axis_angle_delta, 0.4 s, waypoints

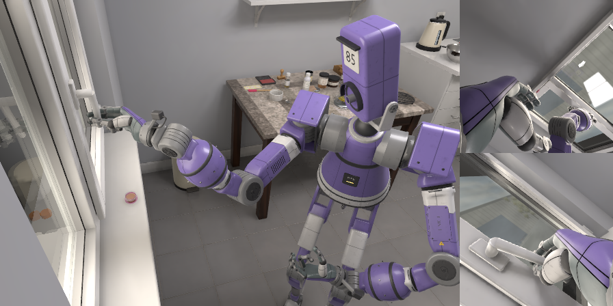R 552 -625 1333, 70 -72 1, -72 -70 6, 0, tips 16 57 118, 25 68 126, 5 67 126, -10 42 56. L 327 -61 889, 0 -51 86, -47 76 45, 59, tips 15 -10 125, 24 -84 125, 7 -84 125, -10 -40 66. Camera 1041 20 1783, -72 -36 -59, -47 88 2

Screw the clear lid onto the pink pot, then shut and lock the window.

right position: 2.1 2.1 -0.4; rotation: 0.77 -0.61 0.20 3.4; thumb: 0.3 1.3 -0.8; index: -0.4 -2.4 -0.7; middle: -0.1 -2.3 -0.9; ring: 0.0 0.1 -0.1
left position: 0.3 0.2 -0.1; rotation: -0.62 0.78 0.00 0.2; gripper: 5.9; thumb: 0.0 0.0 0.0; index: 0.0 0.0 0.0; middle: 0.0 -0.1 -0.1; ring: 0.0 0.0 0.0
